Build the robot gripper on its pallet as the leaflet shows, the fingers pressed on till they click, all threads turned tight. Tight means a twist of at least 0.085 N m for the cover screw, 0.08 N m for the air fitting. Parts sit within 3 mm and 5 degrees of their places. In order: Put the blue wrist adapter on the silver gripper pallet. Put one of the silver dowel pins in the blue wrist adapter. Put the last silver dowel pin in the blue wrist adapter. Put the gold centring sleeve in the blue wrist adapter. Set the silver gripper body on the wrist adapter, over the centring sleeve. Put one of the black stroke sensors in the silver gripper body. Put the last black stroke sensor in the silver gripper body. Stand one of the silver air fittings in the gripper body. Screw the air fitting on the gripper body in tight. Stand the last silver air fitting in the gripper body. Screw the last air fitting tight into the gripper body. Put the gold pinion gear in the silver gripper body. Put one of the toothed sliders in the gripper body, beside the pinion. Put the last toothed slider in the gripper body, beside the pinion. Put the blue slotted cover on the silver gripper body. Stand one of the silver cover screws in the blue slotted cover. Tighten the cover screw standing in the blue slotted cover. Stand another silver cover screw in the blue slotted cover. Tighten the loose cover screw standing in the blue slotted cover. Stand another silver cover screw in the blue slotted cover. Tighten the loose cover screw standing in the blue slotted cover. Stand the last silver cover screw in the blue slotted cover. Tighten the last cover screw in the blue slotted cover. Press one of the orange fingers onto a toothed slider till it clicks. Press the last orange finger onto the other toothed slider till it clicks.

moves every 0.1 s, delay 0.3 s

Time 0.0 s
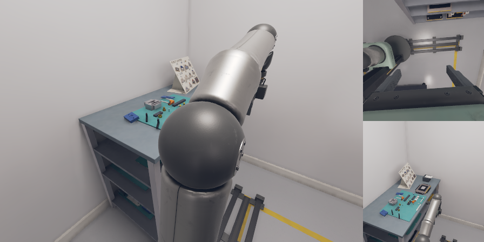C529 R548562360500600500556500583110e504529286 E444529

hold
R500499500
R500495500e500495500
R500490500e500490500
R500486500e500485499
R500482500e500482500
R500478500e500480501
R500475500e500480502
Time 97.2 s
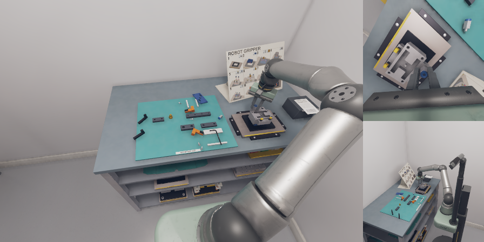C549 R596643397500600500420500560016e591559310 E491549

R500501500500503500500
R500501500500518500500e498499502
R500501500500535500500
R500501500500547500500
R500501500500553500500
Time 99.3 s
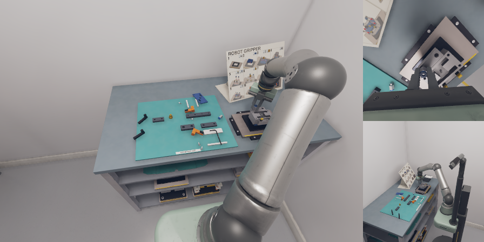C549 R596643397500600500566500425016e566548320 E491549

R500502500500556500500
R500502500500556500500
R500502500500555500500
R500502500500555500500
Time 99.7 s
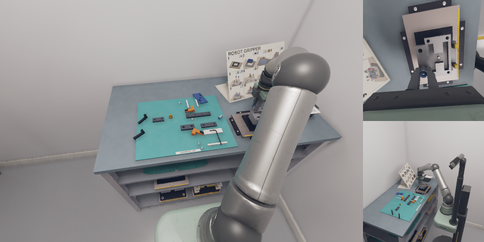C549 R596643397500600500487500401016e560548322 E491549

R500502500500556500500
R500502500500555500500
R500502500500550500500e490501505
R500502500500542500500
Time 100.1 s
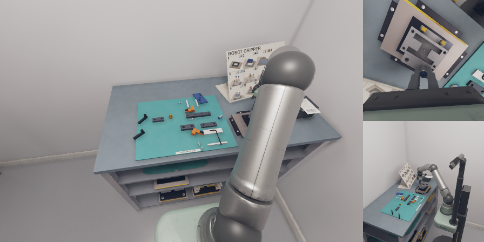C549 R596643397500600500417500445016e554548325 E491549

R500502500500525500500
hold
R500502500500501500500
hold
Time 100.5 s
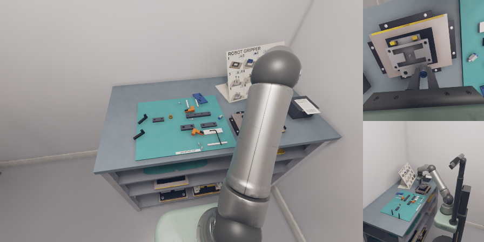C549 R596643397500600500401500511016e550549327 E491549

R500502500500500500510
hold
hold
hold
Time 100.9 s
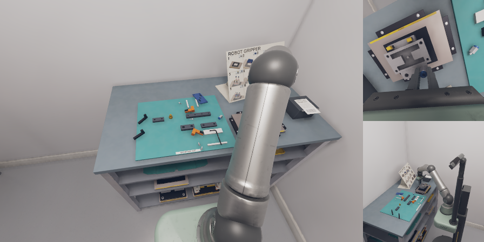C549 R596643397500600500401500515018e550549328 E491549

R500500500500496500500
R500500500500481500500
R500500500500464500500
R501500500500452499500
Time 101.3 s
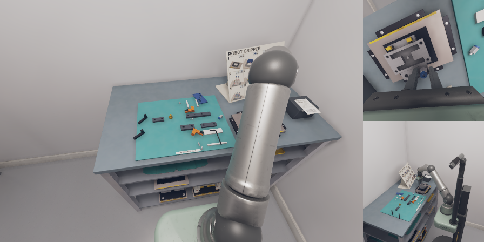C549 R596644397500600500401500514026e550549327 E491549

R500500500500445500500
R500500500500443500500
R501500500500443500500e516498491
R500500500500442500500
